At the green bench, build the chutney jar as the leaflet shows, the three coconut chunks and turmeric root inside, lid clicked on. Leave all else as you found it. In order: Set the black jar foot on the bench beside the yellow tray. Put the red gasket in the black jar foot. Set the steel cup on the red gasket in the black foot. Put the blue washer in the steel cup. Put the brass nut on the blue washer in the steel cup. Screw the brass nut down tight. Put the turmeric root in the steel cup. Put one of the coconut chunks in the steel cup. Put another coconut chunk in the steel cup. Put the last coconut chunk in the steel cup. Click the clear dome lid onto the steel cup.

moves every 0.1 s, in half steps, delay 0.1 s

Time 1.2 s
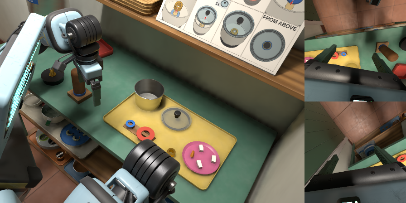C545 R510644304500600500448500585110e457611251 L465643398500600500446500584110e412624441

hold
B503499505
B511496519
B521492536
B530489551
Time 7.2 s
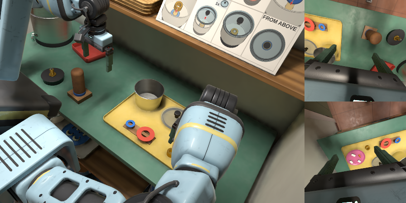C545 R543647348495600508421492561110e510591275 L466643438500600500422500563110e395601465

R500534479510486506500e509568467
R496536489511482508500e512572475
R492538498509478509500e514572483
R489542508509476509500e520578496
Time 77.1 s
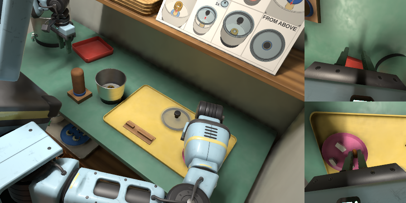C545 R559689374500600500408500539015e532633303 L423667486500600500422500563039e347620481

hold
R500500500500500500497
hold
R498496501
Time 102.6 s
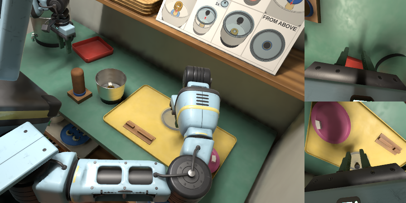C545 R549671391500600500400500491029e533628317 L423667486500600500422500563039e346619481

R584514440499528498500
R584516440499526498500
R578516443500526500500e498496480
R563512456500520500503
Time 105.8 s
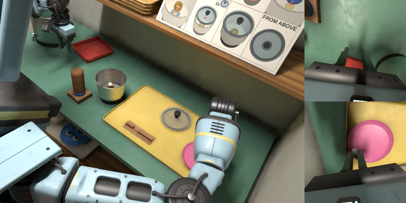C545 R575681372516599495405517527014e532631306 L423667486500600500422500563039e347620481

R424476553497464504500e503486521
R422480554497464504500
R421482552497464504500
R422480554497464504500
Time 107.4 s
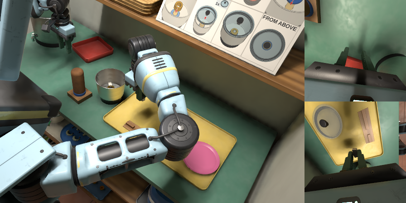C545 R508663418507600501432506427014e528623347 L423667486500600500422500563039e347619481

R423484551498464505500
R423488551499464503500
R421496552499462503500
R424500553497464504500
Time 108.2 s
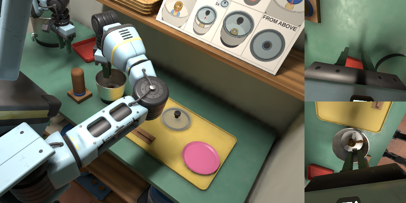C545 R474659441501600500480500402014e510620375 L423667486500600500422500563039e347619481

R487504509
hold
R500500500500500500500
hold
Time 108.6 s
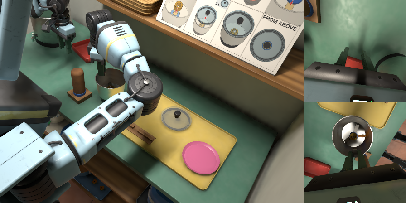C545 R470660443500600501486501401014e507620378 L423667486500600500422500563039e347619481

hold
hold
R502528499
R503560501
R504582500
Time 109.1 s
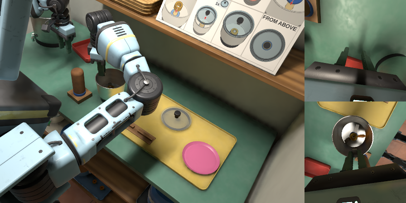C545 R470662443500600501486501401014e508621378 L423666486500600500422500563039e346619481

R504586500
R503568501
R501542502500500500507
R500520500
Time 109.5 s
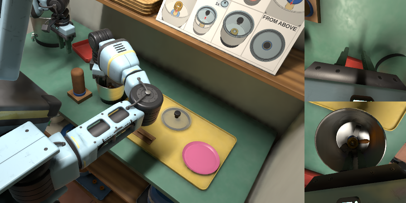C545 R471679443500600500486500401014e509631377 L423667486500600500422500563039e346619481

Re502496499
R500500500
hold
hold
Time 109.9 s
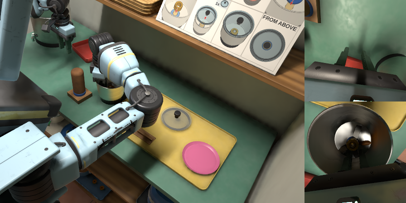C545 R471682443500600500486500401021e509632377 L423667486500600500422500563039e347619481

hold
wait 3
R502472499
R504440500
R511412499
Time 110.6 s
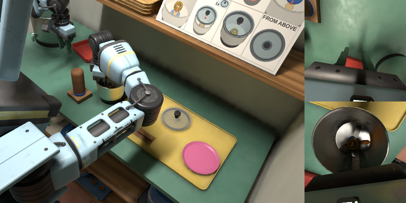C545 R472678443500600500486500401021e509631377 L423667486500600500422500563039e347619481

R519404494500500500515
R551426485504500498500e524458469
R582460475507500496518e541476450
R601490467508500493500e549496439
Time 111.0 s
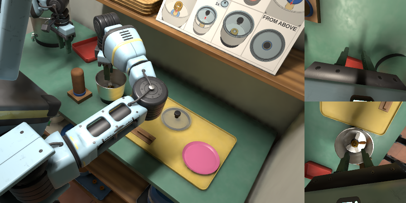C545 R480660441501600502486503401043e511621375 L423666486500600500422500563039e346619481

R605506467508500493500e549508432
R605516467508500493500e545512432
R605520467508500493500e541516429
R605520467508500493500e535514431
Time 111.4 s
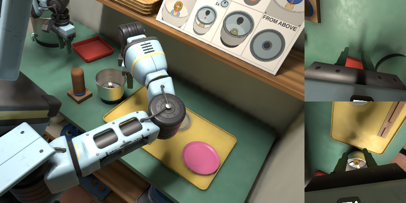C545 R503662434506599509487509401048e522622360 L423667486500600500422500563039e346619481

R604522466508500493503e530514431
R603522467508500493500
R603522468510500492500
R603520468510500492500
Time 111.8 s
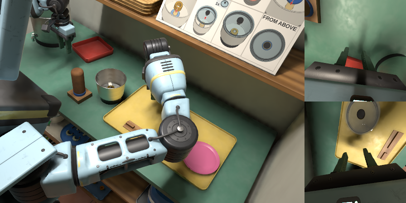C545 R526667426510598515487516402048e529626345 L423667486500600500422500563039e346619481

R599522468508500493500
R580518475506500494500
R558512482504500495500
R530504493e502496483
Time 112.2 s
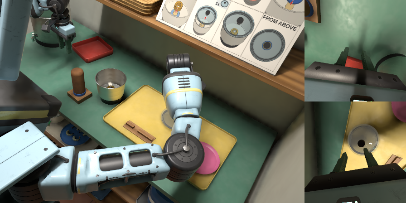C545 R545671420515597520488522403051e532629334 L423667486500600500422500563039e346619481

R508502498
R500500500
hold
hold
R500508496494500506497
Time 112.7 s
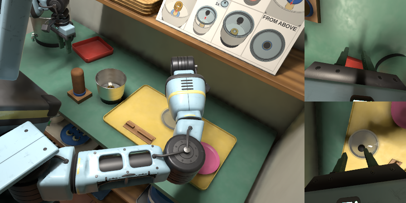C545 R547672419515597521489523403051e532629333 L423667486500600500422500563039e346619481

R501516493486502512492
R500526491479502516500
R499532489477500517500
R499538489480500513500
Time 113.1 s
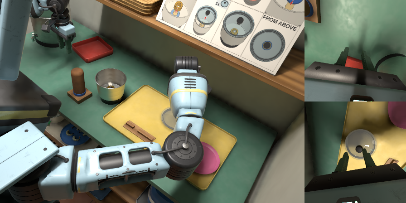C545 R547675418508599512486513402043e531629337 L423667486500600500422500563039e347619481

R500542491485500510500
R499540494492500507500
R501532497496500502497
R500520500
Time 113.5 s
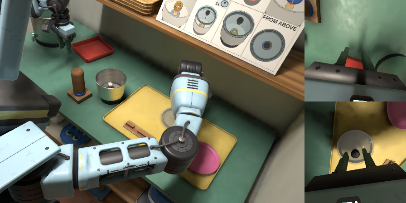C545 R547683416499600501486500401043e530633341 L423667486500600500422500563039e347619481

hold
hold
R500498500502500499475
hold
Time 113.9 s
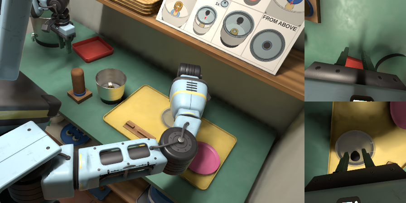C545 R547686416500600500486500401040e530634342 L423667486500600500422500563039e347619481

R500500500500500500500
hold
R501496502
R501480502507500496500
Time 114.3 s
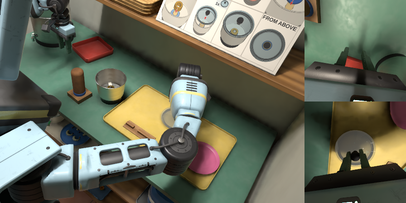C545 R547686416500600500486500401024e530634341 L423667486500600500422500563039e347619481

R497460506515500490500
R474446514517500486500e507478471
R446440527517500486500e504474486
R427442533513500491500e499476510
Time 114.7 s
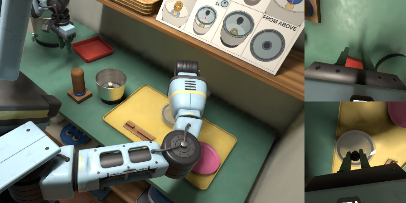C545 R545678418506599509487510401024e531631338 L423667486500600500422500563039e347619481

R419446535507500496500e493478524
R416448535500500500500e487474543
R414452534496500505500e482474555
R413456532490500508500e476472561
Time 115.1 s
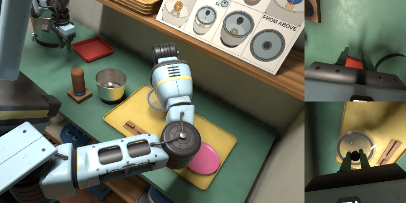C545 R528666425511598515487516402024e530625342 L423666486500600500422500563039e347619481

R411454533490500508500
R409464534490500508500
R407474535490500508500
R406480536490500508500
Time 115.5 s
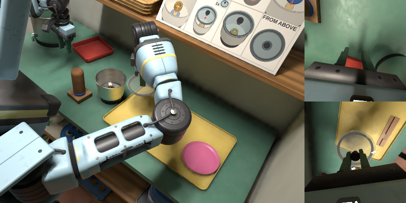C545 R509657433506600508486509401024e524620356 L423667486500600500422500563039e347619481

R407486535490500508500e457484563
R424492528491500505500e461476549
R449494519495500503500e472476529
R475496509e486480512
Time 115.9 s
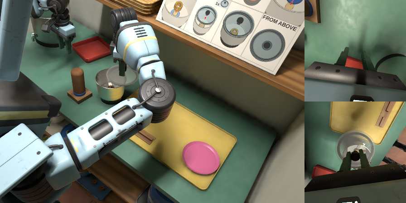C545 R489654440501600501486501401024e514616370 L423667486500600500422500563039e347620481

hold
R500500500
hold
hold
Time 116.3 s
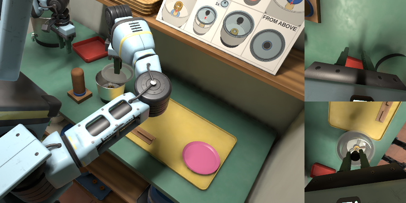C545 R486653441500600500486500401024e512614371 L423667486500600500422500563039e347619481

R481510503
R464520506
R465526508
R476526506
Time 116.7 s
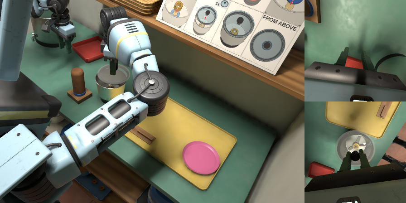C545 R481656442500600500486500401024e511615373 L423667486500600500422500563039e347619481

R488524502
R496520500
R500518500
R500516500
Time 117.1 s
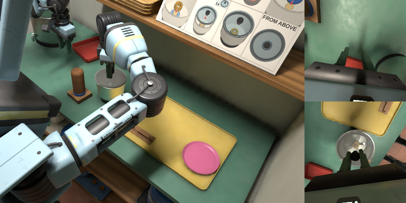C545 R479661443500600500486500401024e511618374 L423667486500600500422500563039e347619481

R500518500
R500524500
R500524500
hold
R498516501
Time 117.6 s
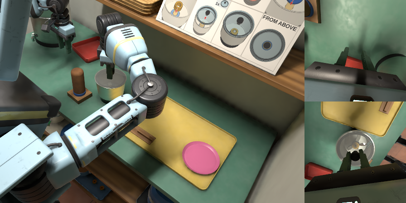C545 R479661443500600501486501401024e511618374 L423666486500600500422500563039e347619481

R498508501
R498500501
R498494501
hold
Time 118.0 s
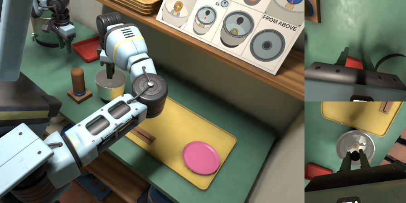C545 R479661443500600500486500401024e511618374 L423667486500600500422500563039e347620481

R500494500
hold
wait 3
R501498497500500500521
hold
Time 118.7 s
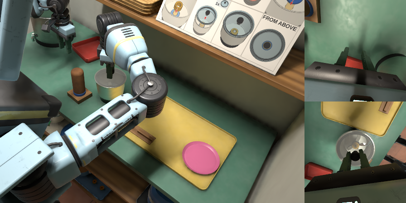C545 R479661443500600500486500401024e511618374 L423667486500600500422500563039e347619481

R500502500
hold
R500498500
R500476500
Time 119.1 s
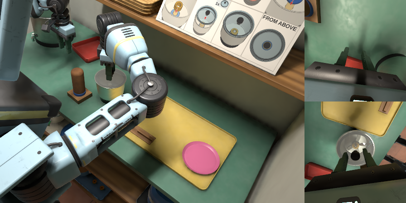C545 R479661443500600500486500401045e511618374 L423667486500600500422500563039e347619481

R499454494e496470497
R496440472e509462479
R493440447e520456462
R489458422e531456444
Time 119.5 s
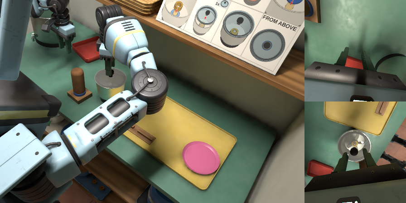C545 R479652440500600500486500401045e511613373 L423667486500600500422500563039e346619481

R486476407e538472436
R485486401e535486440
R485486401e534492438
R485486401e527490442
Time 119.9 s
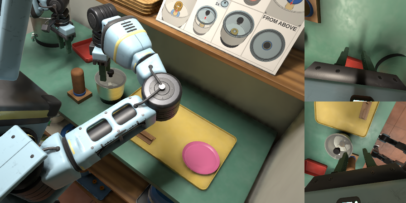C545 R476645422500600501486501401045e518606360 L423667486500600500422500563039e346619481

R486486403
R486486405
R486488407
R487490427
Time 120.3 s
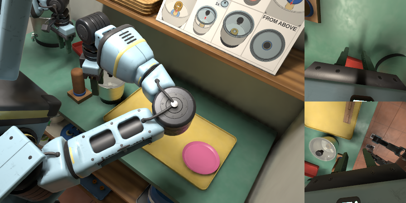C545 R472642400500600501486501401045e524605347 L423667486500600500422500563039e346619481

R493494449
R497498474
R498498492
hold
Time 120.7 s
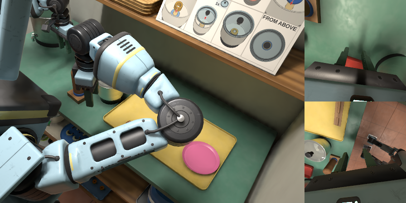C545 R470640388500600501486501401045e526604340 L423667486500600500422500563039e346619481

hold
hold
hold
hold
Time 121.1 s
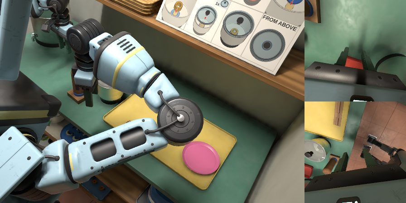C545 R470640388500600500486500401045e526604340 L423667486500600500422500563039e346619481

hold
hold
hold
hold
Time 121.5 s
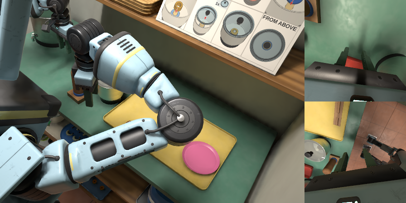C545 R470640389500600500486500401045e526604340 L423667486500600500422500563039e346619481

hold
hold
hold
hold
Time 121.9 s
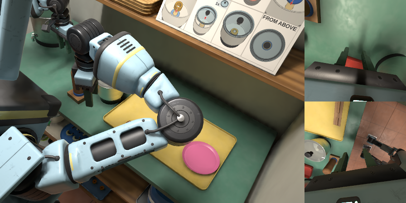C545 R470640389500600500486500401045e526604340 L423667486500600500422500563039e346619481

done
